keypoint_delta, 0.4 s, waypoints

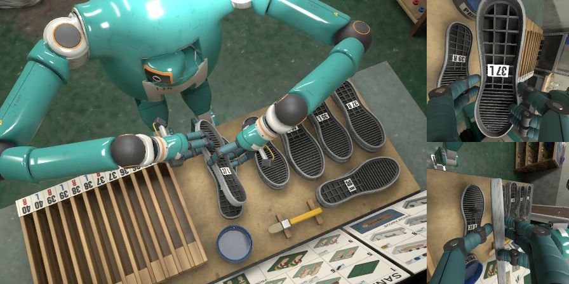R -44 906 353, 64 71 31, 65 -71 28, 16, tips 0 -17 145, 12 16 146, -12 17 146. L 6 925 322, -66 71 -26, -65 -71 -28, 62, tips 0 41 145, 12 -37 146, -12 -39 147. Base. Camera 1118, -2 93 38, 100 2 0

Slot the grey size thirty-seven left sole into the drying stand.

R500500500510489504490511495t500514494i500490496m500489496 L500500500510509504491489496t500475495i500520496m500521496
